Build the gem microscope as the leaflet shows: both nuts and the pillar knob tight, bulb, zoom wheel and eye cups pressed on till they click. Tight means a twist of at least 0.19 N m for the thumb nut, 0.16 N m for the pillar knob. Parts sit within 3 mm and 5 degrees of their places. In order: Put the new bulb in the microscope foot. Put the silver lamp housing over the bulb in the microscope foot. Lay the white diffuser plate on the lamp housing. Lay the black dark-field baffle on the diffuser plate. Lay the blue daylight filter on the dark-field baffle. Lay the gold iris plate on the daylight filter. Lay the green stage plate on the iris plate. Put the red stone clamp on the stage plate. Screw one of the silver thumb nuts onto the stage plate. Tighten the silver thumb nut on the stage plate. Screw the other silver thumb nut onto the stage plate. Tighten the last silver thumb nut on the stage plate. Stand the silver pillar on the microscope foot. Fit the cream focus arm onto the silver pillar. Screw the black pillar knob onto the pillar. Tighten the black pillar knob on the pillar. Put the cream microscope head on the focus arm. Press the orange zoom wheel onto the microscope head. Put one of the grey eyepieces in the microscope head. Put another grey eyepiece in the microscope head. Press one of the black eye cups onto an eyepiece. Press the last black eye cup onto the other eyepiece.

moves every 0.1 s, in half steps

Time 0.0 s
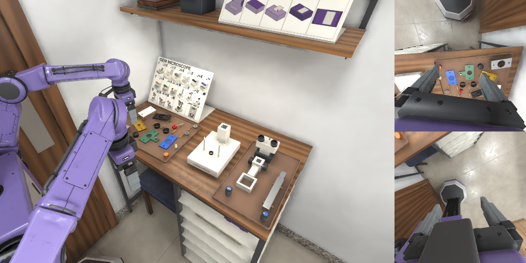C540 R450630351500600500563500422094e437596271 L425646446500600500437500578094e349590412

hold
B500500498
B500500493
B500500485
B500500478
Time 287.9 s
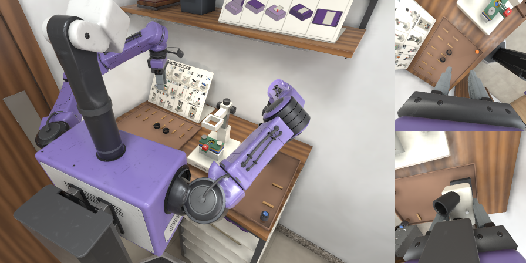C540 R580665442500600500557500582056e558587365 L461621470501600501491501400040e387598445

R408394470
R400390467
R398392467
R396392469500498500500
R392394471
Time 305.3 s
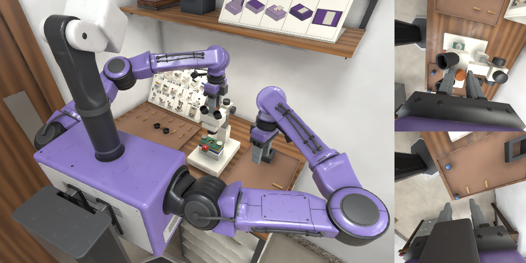C540 R554641381501600493570504572044e575601305 L518632440501600501555499583029e435585427

R531606452469582489500 L496436500
R529608451467584490500 L469434507
R527610451467584490500 L435446515500498500500e442470522
R525610453467584490500 L404482525498496500500
R523608455469584489500 L383514531498494502500
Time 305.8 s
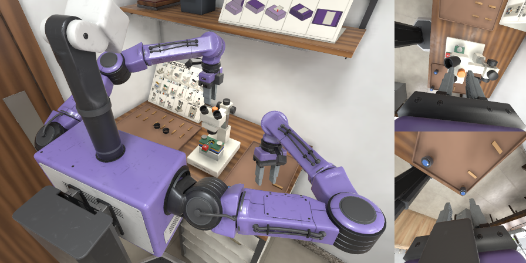C540 R561665371497595469598509516044e576606305 L511621441501600501554498584029e428580428

R522604457471580489500 L373538534498492502500
R520598458473574491500 L371548532498492502500e369508552
R516580464479556492500 L371552530498492502500e368518547
R509560471485538496500 L370554528498494502500e371526538
R504538481494520497500 L369554530498494502500e372528528
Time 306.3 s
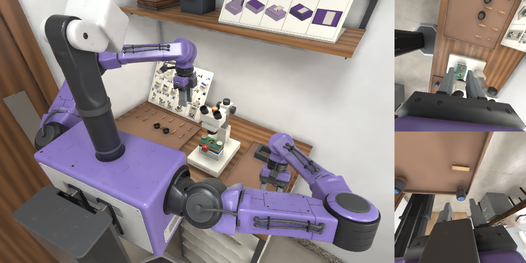C540 R565683363485589457595501469044e577608307 L486629448501600501550499587029e403581438

R499524490 L369554532498494502500e375532518
R499512494500504498500 L369554532498492502500e376536509
R500506498 L371554532
L371554530498494502500
L372554530498494502500
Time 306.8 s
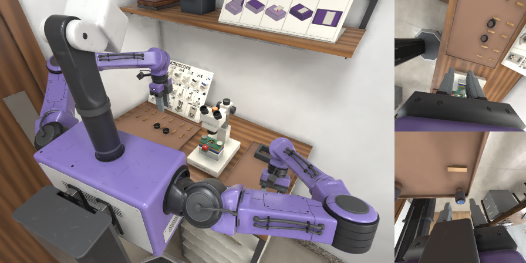C540 R565686362484589457594500465044e577609306 L463639453501600500546499589029e378588439

L376552530500494502500e391548480
L388550526500494502500e403550478
L414546521
L439540515498496502500
L467532508
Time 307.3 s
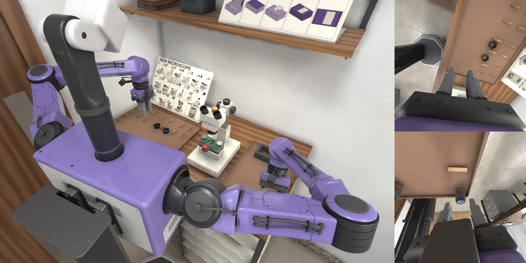C540 R565686362484589457594500465044e577609307 L441649459500600500543500590029e360596436

L484522504
hold
L496506500
hold
hold
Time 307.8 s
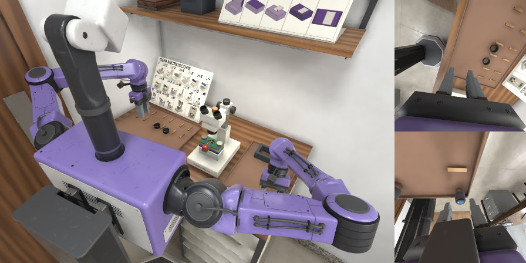C540 R565686362484589457594500465044e577609307 L439652459500600499542501591029e358598435

hold
hold
R495512492498500500500
R492526483
R489540475496500500500
R489544473
